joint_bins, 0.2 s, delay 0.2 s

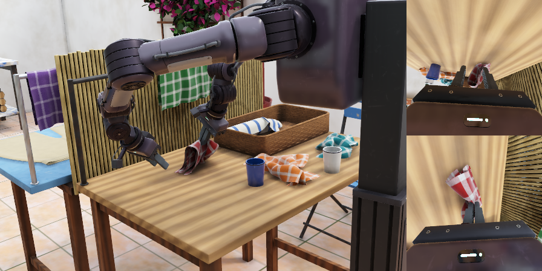R joints 95 16 -123 99 -57 -32 -92, 533 -68 103, 52 -7 -85, 85 -11 52, 2. L joints 80 47 -110 79 -39 34 37, 527 149 91, -4 -67 -74, 100 -5 -1, 39. Torso joints 795. Camera -448 1068 583, 62 -72 -29, -77 -64 -5

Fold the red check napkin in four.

137 134 133 129 122 141 123 0 128 128 128 128 128 128 128 91 128
